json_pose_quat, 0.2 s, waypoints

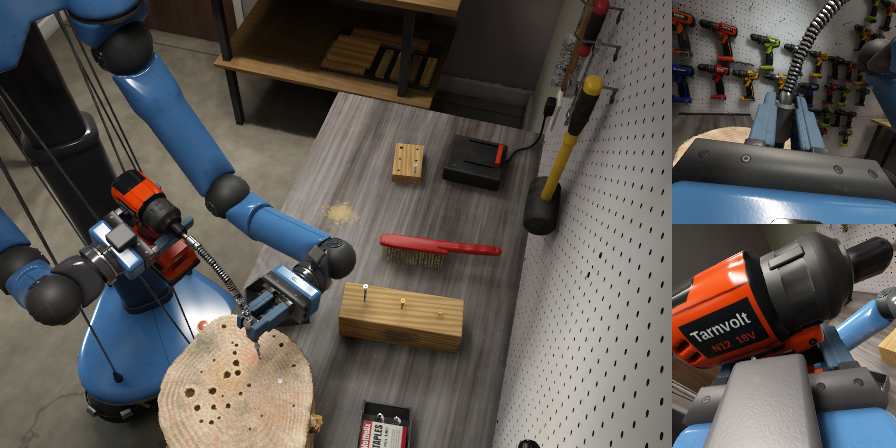R 468 193 451, -42 91 1, 85 40 -35, 66. L 668 247 345, 41 -87 27, -90 -43 -1, 21. Base. Camera 1134 203 1214, -55 24 -80, 42 91 -2
{"right": {"position": [0.468, 0.193, 0.451], "rotation": [0.657, -0.478, -0.517, -0.270], "gripper": 0.066}, "left": {"position": [0.668, 0.247, 0.345], "rotation": [0.423, 0.510, -0.326, 0.674], "gripper": 0.021}, "base": [0.000, 0.000, 0.000]}

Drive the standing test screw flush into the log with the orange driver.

{"right": {"position": [0.470, 0.193, 0.448], "rotation": [0.658, -0.482, -0.515, -0.265], "gripper": 0.063}, "left": {"position": [0.669, 0.248, 0.335], "rotation": [0.424, 0.515, -0.327, 0.670], "gripper": 0.000}}
